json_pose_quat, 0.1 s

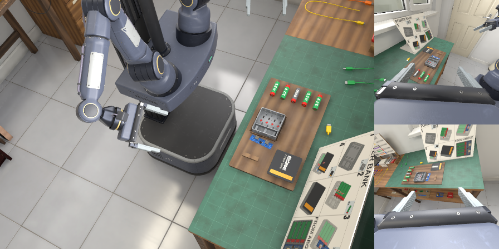R 280 -447 268, 74 34 -58, 24 -94 -23, 110. L 406 100 302, 33 -85 -42, -92 -38 4, 110. Base. Camera 750 -836 1270, -34 38 -86, 87 46 -15
{"right": {"position": [0.280, -0.447, 0.268], "rotation": [0.161, -0.887, -0.059, -0.429], "gripper": 0.110}, "left": {"position": [0.406, 0.100, 0.302], "rotation": [0.313, 0.704, -0.461, 0.440], "gripper": 0.110}, "base": [0.000, 0.000, 0.000]}

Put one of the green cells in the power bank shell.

{"right": {"position": [0.316, -0.444, 0.248], "rotation": [0.148, -0.887, -0.080, -0.431]}, "base": [0.000, 0.000, -0.001]}
